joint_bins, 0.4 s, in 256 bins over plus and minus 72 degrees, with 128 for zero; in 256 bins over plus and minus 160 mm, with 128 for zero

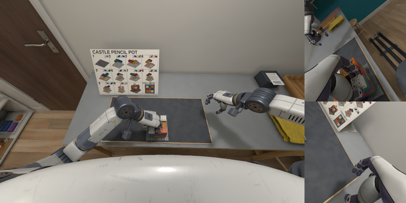R joints 57 86 -88 121 60 -29 17, 425 -337 141, 0 -1 -100, 87 49 0, 55, tips 15 12 124, 24 81 126, 6 81 126, -10 40 66, -21 39 59. L joints 14 23 -44 122 -128 83 148, 316 -4 112, -4 -2 -100, 3 100 -2, 27, tips 15 -24 124, 24 -65 125, 6 -66 125, -10 -43 56, -22 -42 51. Torso joints 760. Base. Head -1 58. Camera 118 -1 697, 53 -1 -85, -2 -100 0

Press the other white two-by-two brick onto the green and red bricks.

128 128 128 128 128 128 128 146 128 128 128 128 128 128 128 128 128 128 128 128 128 128 128 128 128 128 129 128 129 129 149 127 142 127 128 113 128 129 113 128 129 131 131 128 130 132 128 128 128 128 128 128
